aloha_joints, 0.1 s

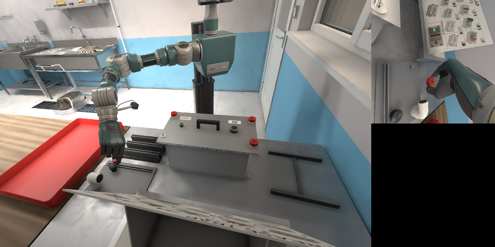R joints 64 89 -66 86 88 -45 -29, 527 -560 150, 13 -32 -94, 94 34 2, 12, tips 15 27 124, 15 63 126, 7 45 63, -10 42 57, -22 42 52. Torso joints 657. Base. Camera 1012 -395 587, -80 17 -58, 26 96 -9
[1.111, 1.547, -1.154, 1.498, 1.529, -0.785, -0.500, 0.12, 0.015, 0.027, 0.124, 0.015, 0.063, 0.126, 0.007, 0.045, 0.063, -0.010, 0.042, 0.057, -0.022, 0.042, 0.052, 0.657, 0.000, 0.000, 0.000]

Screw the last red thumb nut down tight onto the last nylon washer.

[1.127, 1.594, -1.115, 1.651, 1.577, -0.849, -0.542, 0.00, 0.017, 0.041, 0.121, 0.017, 0.049, 0.122, 0.007, 0.045, 0.063, -0.010, 0.043, 0.056, -0.022, 0.042, 0.051, 0.657, 0.000, 0.000, 0.000]
